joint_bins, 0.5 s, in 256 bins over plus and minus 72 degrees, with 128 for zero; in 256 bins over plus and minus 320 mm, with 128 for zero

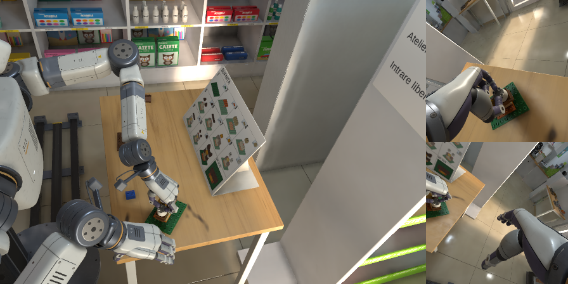R joints 119 93 -90 136 -95 85 -136, 390 -345 267, 0 0 -100, 100 0 0, 96, tips 15 -12 123, 21 106 124, 4 106 125, -13 107 122, -28 104 102. L joints 99 9 -111 105 55 -52 74, 473 -123 77, 0 -1 -100, -77 64 0, 8, tips 18 -31 107, 18 -62 108, 6 -45 63, -10 -43 56, -22 -42 51. Torso joints 559. Base. Camera 364 -708 1035, 26 64 -72, 96 -25 12

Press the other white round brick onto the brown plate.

128 128 128 128 128 128 128 255 128 128 128 128 128 128 128 128 128 128 128 128 128 128 128 126 128 127 127 126 128 129 0 128 128 128 128 128 128 128 128 128 128 128 128 128 128 128 128 128 128 128
